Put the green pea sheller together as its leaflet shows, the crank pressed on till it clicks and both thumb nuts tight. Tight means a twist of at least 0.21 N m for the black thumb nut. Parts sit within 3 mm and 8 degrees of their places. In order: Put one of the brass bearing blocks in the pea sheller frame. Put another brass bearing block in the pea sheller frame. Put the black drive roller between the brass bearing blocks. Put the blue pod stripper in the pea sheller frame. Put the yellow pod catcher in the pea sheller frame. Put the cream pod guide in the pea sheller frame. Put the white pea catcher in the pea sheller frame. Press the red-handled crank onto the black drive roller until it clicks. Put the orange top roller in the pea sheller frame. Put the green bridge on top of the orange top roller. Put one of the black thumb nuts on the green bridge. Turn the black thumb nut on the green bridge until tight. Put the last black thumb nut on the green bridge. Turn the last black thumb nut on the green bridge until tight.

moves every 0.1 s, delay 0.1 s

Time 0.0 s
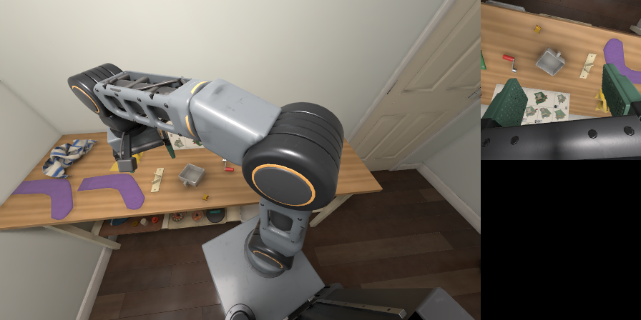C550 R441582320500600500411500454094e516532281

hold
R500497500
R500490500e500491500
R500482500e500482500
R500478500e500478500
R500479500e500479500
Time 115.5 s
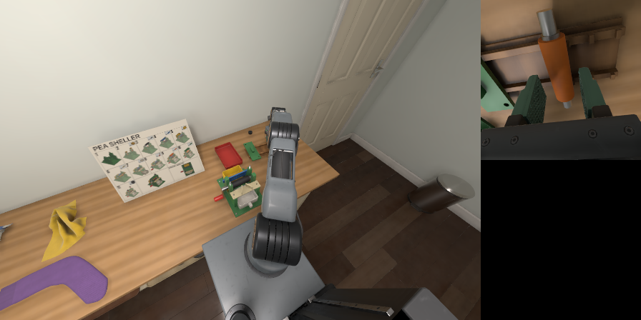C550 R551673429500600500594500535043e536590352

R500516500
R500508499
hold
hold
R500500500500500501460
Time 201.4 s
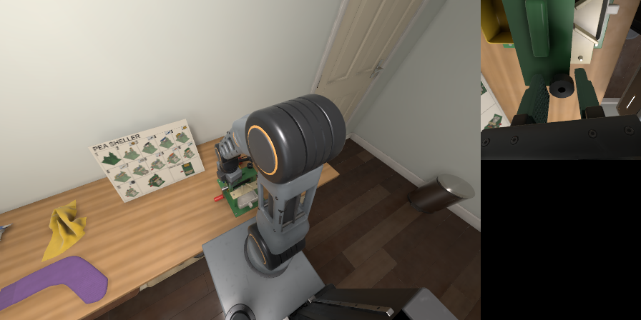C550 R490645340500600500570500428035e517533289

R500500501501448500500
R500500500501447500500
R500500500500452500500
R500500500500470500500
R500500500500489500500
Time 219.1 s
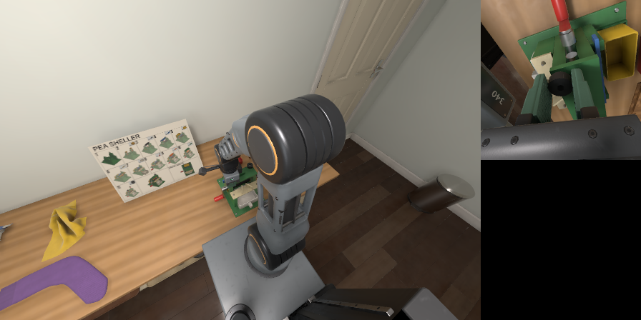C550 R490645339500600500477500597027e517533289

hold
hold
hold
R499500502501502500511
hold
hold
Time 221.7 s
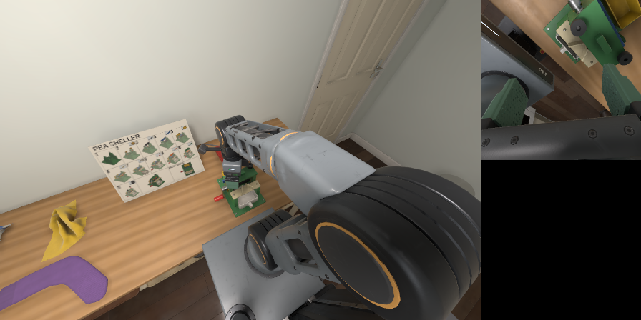C550 R496615330500600500507500600094e532534260

hold
hold
hold
hold
hold
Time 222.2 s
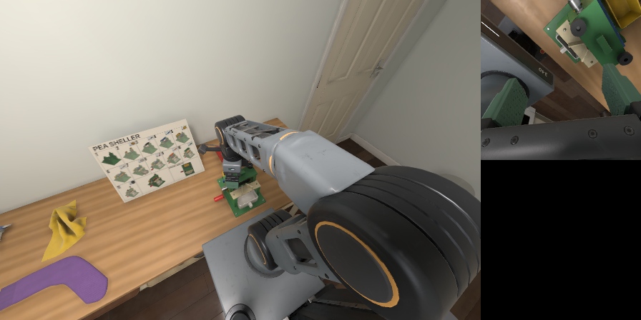C550 R496615330500600500507500600094e532534260

hold
hold
hold
hold
hold
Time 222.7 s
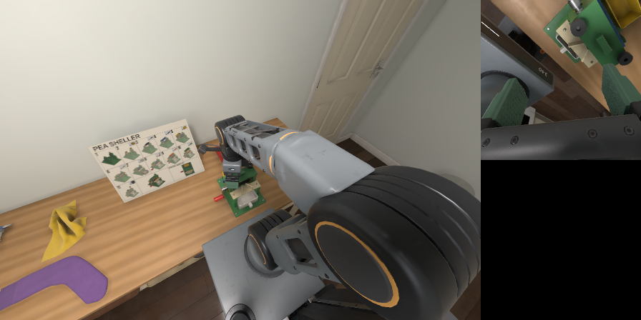C550 R496615330500600500507500600094e532534260

done
